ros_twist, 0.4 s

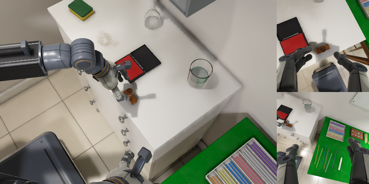R 488 -435 317, 60 0 -80, 31 -92 23, 126, tips 0 -75 146, 12 74 147, -12 74 147. L 608 -123 92, 36 -19 -91, -46 -89 0, 57, tips 0 38 146, 12 -37 147, -12 -37 147. Camera 398 -495 929, 26 35 -90, 81 -59 0

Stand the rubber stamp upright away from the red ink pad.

right_twist: {linear: {x: 0.000, y: 0.000, z: 0.000}, angular: {x: 0.00, y: 0.00, z: 0.00}}
right_gripper: {position: 0.126}
right_thumb: {thumb_x: 0.000, thumb_y: 0.000, thumb_z: 0.000}
right_index: {index_x: 0.000, index_y: 0.000, index_z: 0.000}
right_middle: {middle_x: 0.000, middle_y: 0.000, middle_z: 0.000}
left_twist: {linear: {x: 0.023, y: -0.015, z: -0.064}, angular: {x: 0.00, y: 0.00, z: 0.00}}
left_gripper: {position: 0.037}
left_thumb: {thumb_x: 0.000, thumb_y: -0.014, thumb_z: -0.002}
left_index: {index_x: 0.000, index_y: 0.011, index_z: -0.002}
left_middle: {middle_x: 0.000, middle_y: 0.011, middle_z: -0.002}
